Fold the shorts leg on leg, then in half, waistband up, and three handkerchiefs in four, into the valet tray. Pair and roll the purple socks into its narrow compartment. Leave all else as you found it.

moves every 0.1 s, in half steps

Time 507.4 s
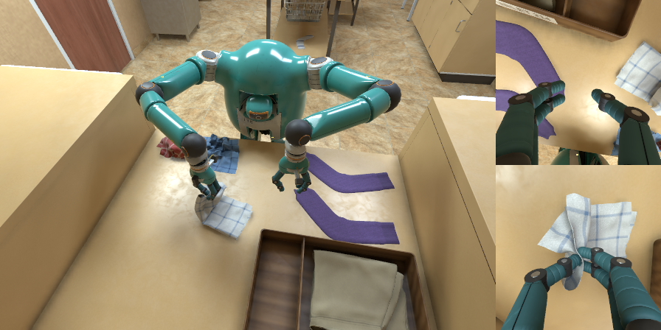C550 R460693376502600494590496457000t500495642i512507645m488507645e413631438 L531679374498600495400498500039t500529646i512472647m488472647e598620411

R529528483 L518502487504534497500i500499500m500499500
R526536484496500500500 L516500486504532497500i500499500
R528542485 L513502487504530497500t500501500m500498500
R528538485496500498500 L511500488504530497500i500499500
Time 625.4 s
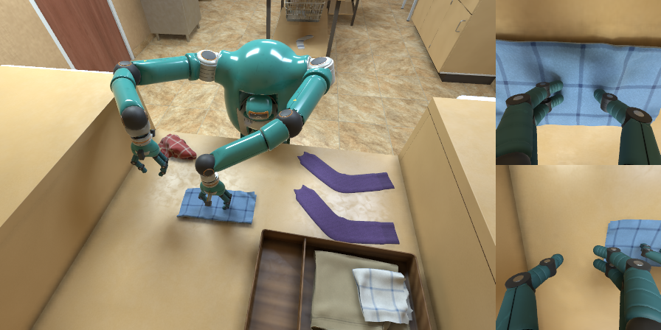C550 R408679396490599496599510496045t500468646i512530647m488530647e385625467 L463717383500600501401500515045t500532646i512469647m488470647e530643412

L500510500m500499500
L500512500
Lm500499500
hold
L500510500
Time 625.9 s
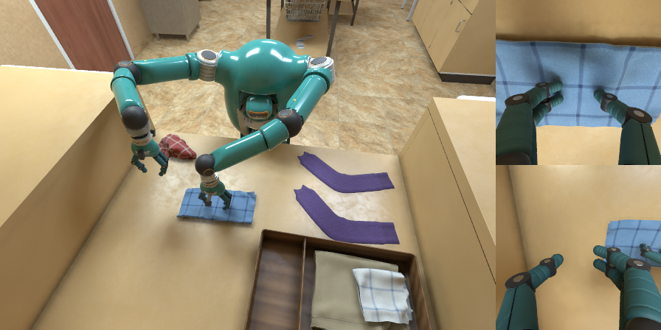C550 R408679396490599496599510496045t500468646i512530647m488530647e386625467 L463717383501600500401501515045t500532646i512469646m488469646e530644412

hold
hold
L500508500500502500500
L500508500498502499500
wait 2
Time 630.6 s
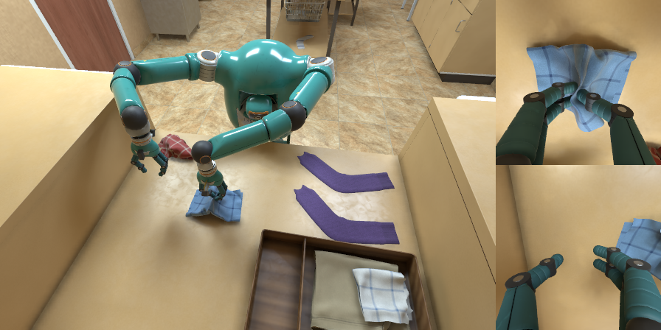C550 R408679396490599496599510496045t500468646i512530647m488530647e385625467 L463701383500600499401500515000t500506642i512491645m488491645e532635411

L502454501496500500500i500514494
L502454501496500500500m500514494
L501454503495500502500
L502454501495500502500
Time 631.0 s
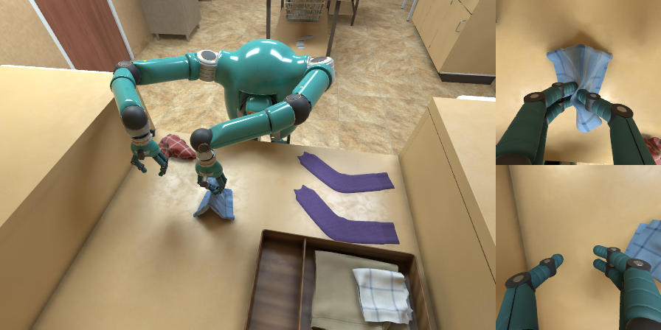C550 R408679396490599496599510496045t500468646i512530647m488530647e385625467 L463692383499600496401500515000t500506643i512491645m488491645e534628411

L504454502496500500500
L505458503496500500500t500484491
L507460504495500502500
L510462503495500502500
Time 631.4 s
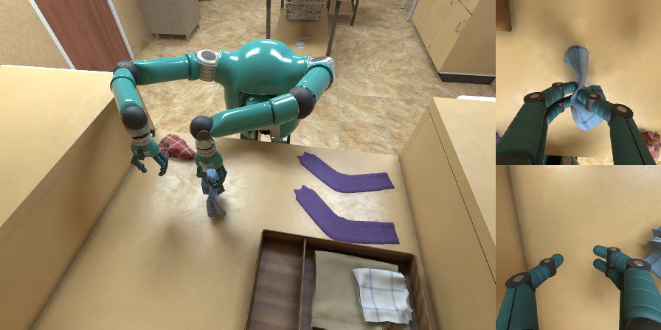C550 R408679396490599496599510496045t500468646i512530647m488530647e385625467 L465681384498600491401500515000t500506643i512491645m488491645e537622411

L514464503493500501500
L516468504493500501500
L517470502495500502500
L511482501
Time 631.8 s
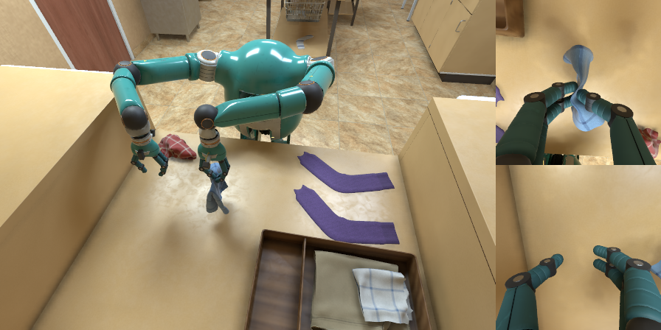C550 R408679396490599496599510496045t500468646i512530647m488530647e385625467 L468675384497599487401500515000t500506643i512491645m488491645e542617411

L504494502
hold
hold
hold
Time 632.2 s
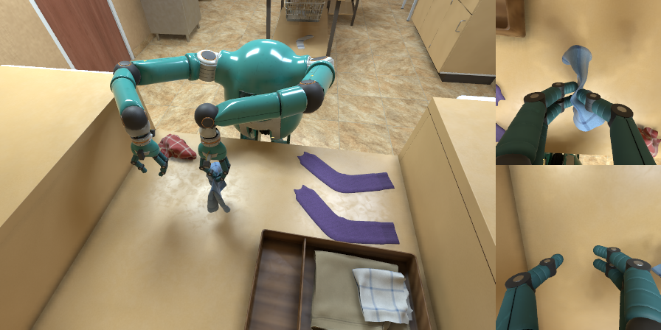C550 R408679396490599496599510496045t500468646i512530647m488530647e385625467 L468674384497599487401499516000t500506643i512491645m488491645e542617411

hold
hold
hold
hold
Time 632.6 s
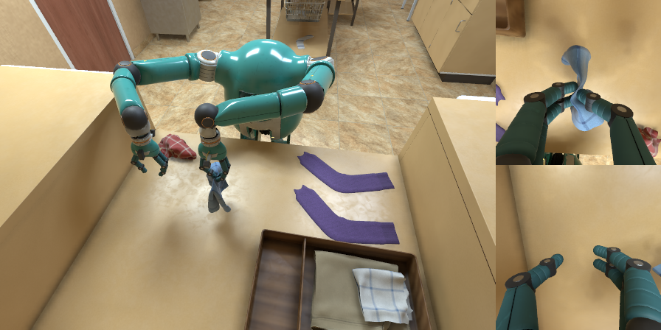C550 R408679396490599496599510496045t500468646i512530647m488530647e385625467 L468674384497599487401500516000t500506643i512491645m488491645e542617411

hold
hold
hold
hold
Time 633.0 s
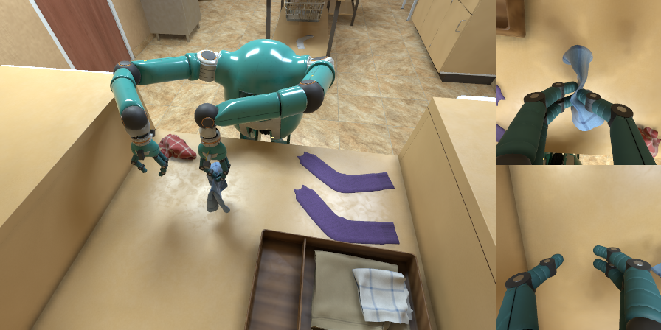C550 R408679396490599496599510496045t500468646i512530647m488530647e385625467 L468674384497599487401500516000t500506643i512491645m488491645e542617411

hold
L517490493499490502500
L534480486497480505500
L543472481497476505500
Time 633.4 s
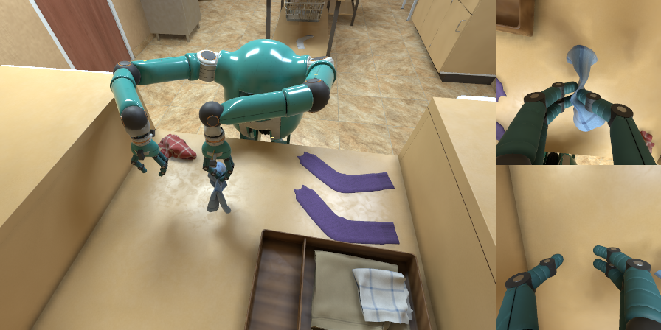C550 R408679396490599496599510496045t500468646i512530647m488530647e385625467 L473672382497599485400497506000t500506643i512491645m488491645e546615410

L543474481497474505500
L544474480497474505500
L548476477497474505500
L550478476497472505500
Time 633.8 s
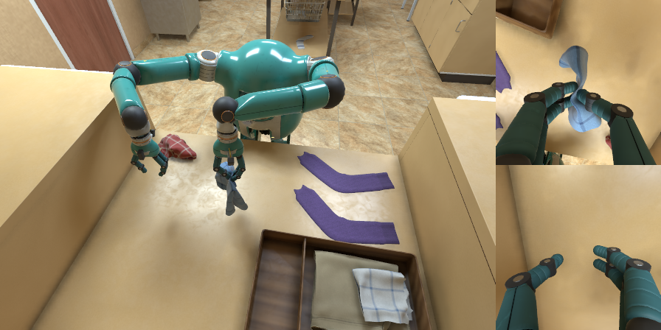C550 R408679396490599496599510496045t500468646i512530647m488530647e385625467 L483666377496598482401493487000t500506643i512491645m488491645e556612409

L553480475497470505500
L554484473497470505500
L555488472497472505500
L558492469496472507500
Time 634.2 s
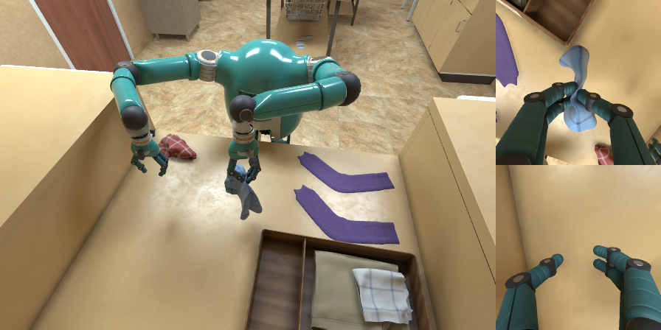C550 R408679396490599496599510496045t500468646i512530647m488530647e385625467 L494663372495598479407488466000t500506643i512491645m488491645e566610409

L560492465496472507500e549490505
L563492465498472508500
L563492465498472508500
L565496461498470508500
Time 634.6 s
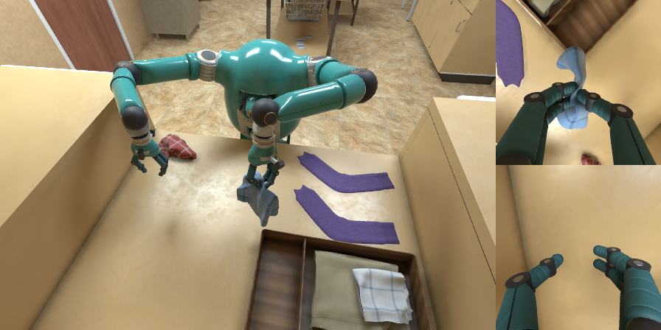C550 R408679396490599496599510496045t500468646i512530647m488530647e385625467 L506661365494597477415483450000t500506642i512491645m488491645e577608410

L566494459498470508500
L566494459498472508500
L567494460496472507500
L567496460496470507500
